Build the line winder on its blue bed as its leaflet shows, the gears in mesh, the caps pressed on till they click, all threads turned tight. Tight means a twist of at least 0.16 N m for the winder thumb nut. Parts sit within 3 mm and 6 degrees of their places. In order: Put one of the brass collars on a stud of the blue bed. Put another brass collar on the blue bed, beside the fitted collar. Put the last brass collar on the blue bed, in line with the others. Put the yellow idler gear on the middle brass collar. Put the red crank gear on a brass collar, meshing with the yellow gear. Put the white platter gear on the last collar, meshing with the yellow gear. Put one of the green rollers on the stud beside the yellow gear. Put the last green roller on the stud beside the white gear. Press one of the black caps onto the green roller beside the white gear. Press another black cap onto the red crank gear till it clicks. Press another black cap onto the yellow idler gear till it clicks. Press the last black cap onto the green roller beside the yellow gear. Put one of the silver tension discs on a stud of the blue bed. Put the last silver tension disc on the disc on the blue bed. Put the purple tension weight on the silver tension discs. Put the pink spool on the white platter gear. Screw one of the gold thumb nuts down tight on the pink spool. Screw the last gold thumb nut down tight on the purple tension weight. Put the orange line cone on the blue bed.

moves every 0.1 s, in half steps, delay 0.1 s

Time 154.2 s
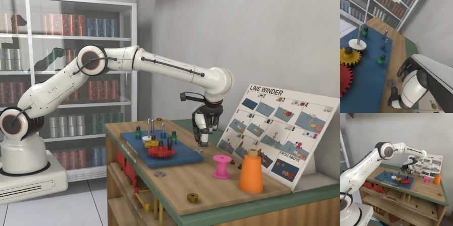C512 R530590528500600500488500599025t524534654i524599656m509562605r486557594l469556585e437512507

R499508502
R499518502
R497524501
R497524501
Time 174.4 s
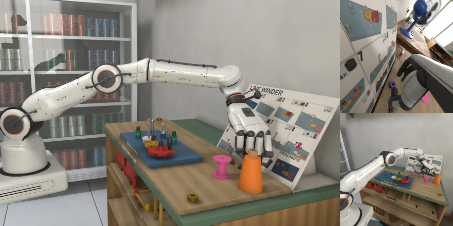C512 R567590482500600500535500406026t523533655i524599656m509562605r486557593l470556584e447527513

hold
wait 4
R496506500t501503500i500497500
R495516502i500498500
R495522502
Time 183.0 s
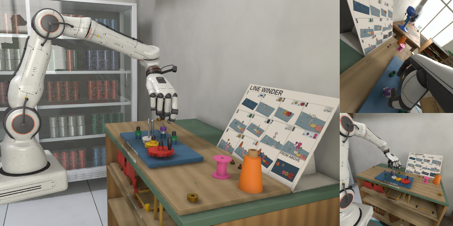C512 R498571547500600500544500410032t522530661i522605665m509561599r486557586l468558577e391482528

R546470413500468500500t502493511m500501505r500500503l501500502
R546476413501468498500t501497504i500501502r500500503l501500502
R548482412499468497500t501499501r500500503
R547486409500468496500t502499501r500500503
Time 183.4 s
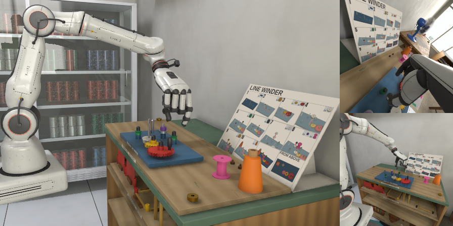C512 R508566528498600500565501424045t522520676i521612678m509562605r486557591l469556582e387480521

R550490408500468496500t500499500r500500503l500499502
R549492410500468496500
R548496412500468496500t498500500
R548498407500468496500l501500500
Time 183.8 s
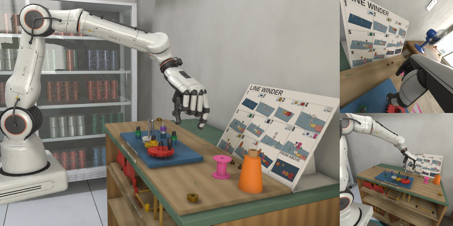C512 R521564506499600500583501445047t522519677i521613678m509562605r486557594l469555585e389481516

R547502409501468496500
R550506408501466498500
R549510410499468497500
R548514412500470496500
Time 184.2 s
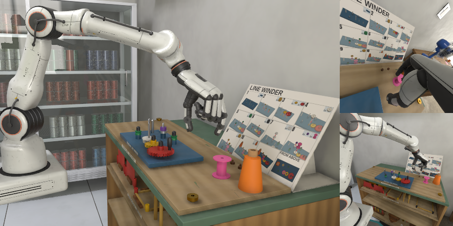C512 R530565489498600500594502465046t521520677i521613678m509562605r486557594l470555585e396483512

R543520418501472496500
R537526429501474496500
R530528447501480496500
R517528468500488496500
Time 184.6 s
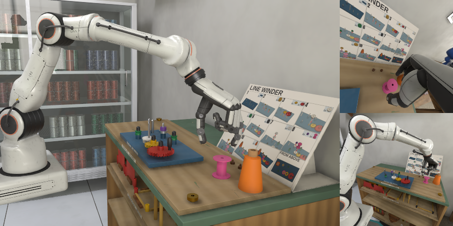C512 R540570471499600500599501486046t521520677i521613678m509562605r486557594l470555585e409490502

R509526484
R502516494
R500506500501500498500
hold
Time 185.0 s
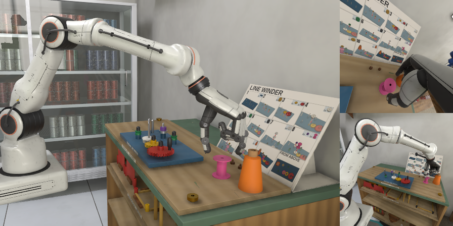C512 R541574469500600500599500489046t521520677i521613678m509562605r486557594l470555585e411491500

hold
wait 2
R497498503
hold
hold
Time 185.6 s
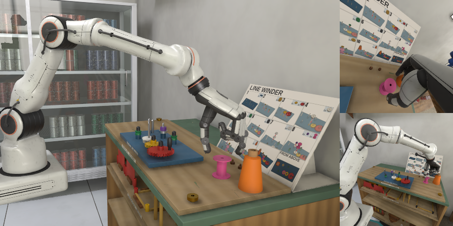C512 R541574469500600500599500489046t521520677i521613678m509562605r486557594l470555585e411491500

hold
R499510502
R499524502
R497538501
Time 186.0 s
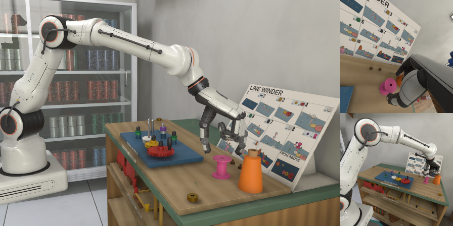C512 R541575469500600500599500489046t521520677i521613678m509562605r486557594l470555585e411491500

R498542499
R498544499
R498540499
R497532501
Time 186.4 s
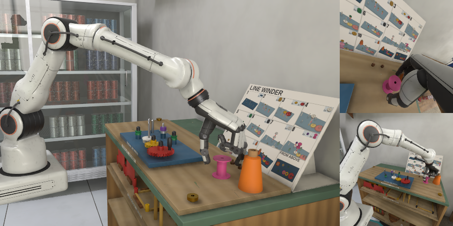C512 R541585469500600500599500489046t521520677i521613678m509562605r486557594l470555585e414493499

R497522501
R499508502
hold
hold
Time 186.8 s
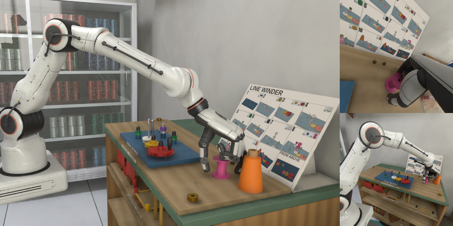C512 R541590469500600500599500489046t521520677i521613678m509562605r486557594l470555585e414493499

hold
Rt501503496i500495490
Rt501509488i502489480
Rt502511479i502490481
Rt500505486i502491490
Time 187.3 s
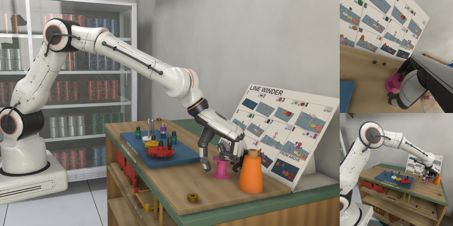C512 R541590469500600500599500489033t522528668i523602662m509562605r486557594l470555585e414493499

Rt500502492i501490498
Rt501506497i502489500
Rt502511498i501495500
Ri500495500
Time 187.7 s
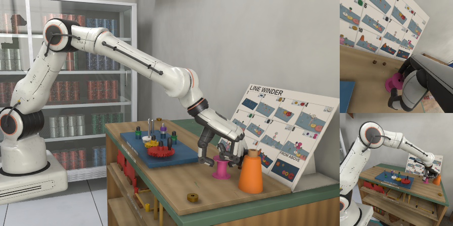C512 R541590469500600500599500489020t523535655i525590657m509562605r486557594l470555585e414493499

Rt501507500i500496500
Rt500501499i500499499
Rt499498498i500498498m500500499r500500499l500500499
Rt500500498i501496498m500500496r500500496l500500496
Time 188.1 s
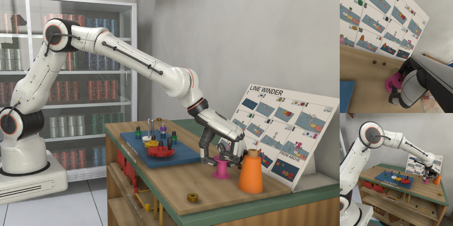C512 R541590469500600500599500489013t524541655i525589657m509562605r486557594l470555585e414493499

R497498501t500503498i501495498m500500495r500500496l501500496
Rm500500495r500500496l501501496
R497490501t501507499i501494499m500500496r500500496l501501496
R497476503m500500496r500500496
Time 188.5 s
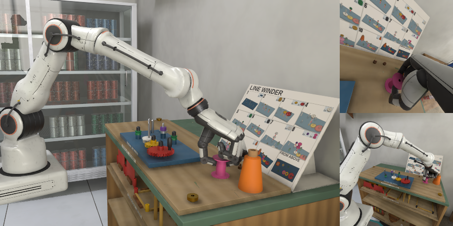C512 R541590469500600500599500489012t524540654i525586656m509562599r486557589l470556580e414493499

R489460511m500500496r500501496l500501497
R476450523i501494497m500500496r500501496l500501497
R462446536m500500496r499501496l500501497
R450444549m500500496r499501497l500501497
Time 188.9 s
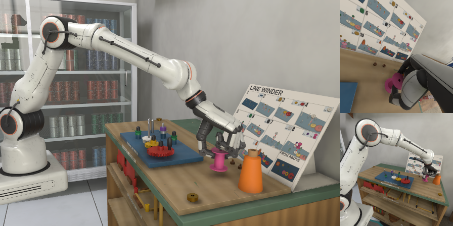C512 R538581473501600500599499488011t524541654i526586657m509562594r486558583l470558575e407488502

R443446557
R437448565m500502498r500502498l500501498
R434450568
R431452569
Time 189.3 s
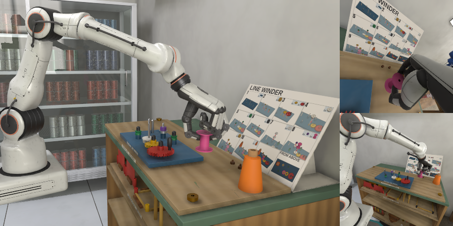C512 R528572483501600500599499488012t524541654i526586656m509563590r486559581l469559573e396483507

R431456569m500500499r499502499
R431460571
R431464569
R429466571
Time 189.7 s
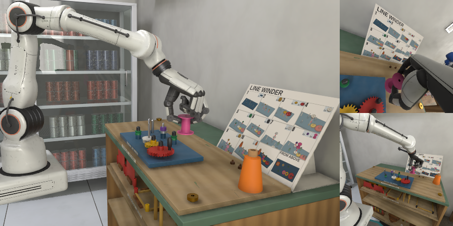C512 R513562498502600500599498488012t524541654i526586656m509564589r485561579l469559572e378479513

R428468572
R430472573
R431478571500498504500
R433484570
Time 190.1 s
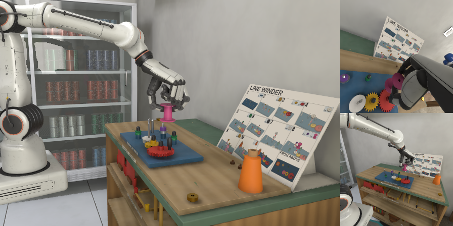C512 R496555516502600500599498488012t524541654i526586656m509564589r485561579l469559572e357479515

R438492564
R446502554
R463512539
R477520525
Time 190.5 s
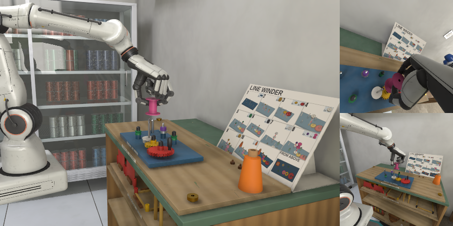C512 R483554528501600499599499489012t524541654i526586656m509564589r485561579l469559572e347481511

R489520511
hold
hold
hold
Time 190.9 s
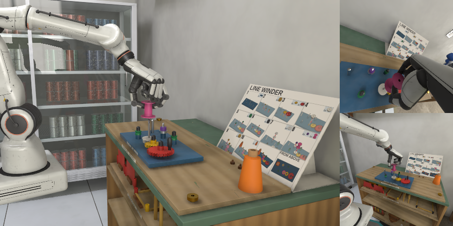C512 R481557530500600500599500489012t524541654i526586656m509564589r485561579l469559572e346481511

Rt502506498
R500500500
hold
R503502499
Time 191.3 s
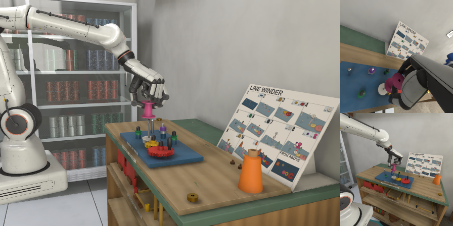C512 R481557530500600500599500489012t525541654i526586656m509564589r485561579l469559572e347481511

hold
R500500500
hold
hold
